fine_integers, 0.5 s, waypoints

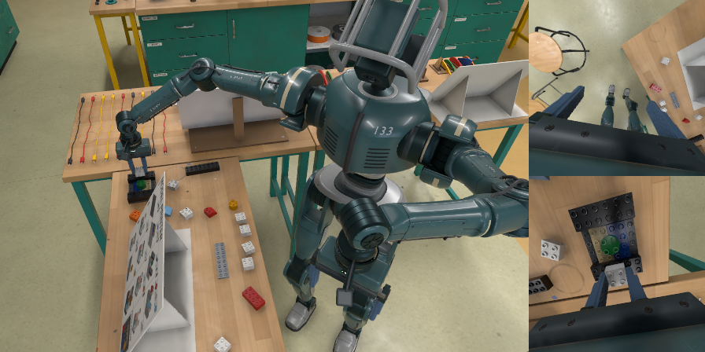R 286 -709 54, 0 1 -100, 72 -69 0, 31. L 530 160 371, 0 0 -100, 0 -100 0, 110. Base. Camera 935 243 1044, -61 -39 -69, -55 84 1
28637,-70908,5373,-28841,-12361,-78,3058,52967,15955,37119,31415,6,8,11000,0,0,0

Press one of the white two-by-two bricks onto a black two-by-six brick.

28762,-70773,4861,-28852,-12353,-76,83,52972,15956,37109,31415,7,2,11000,3,8,0
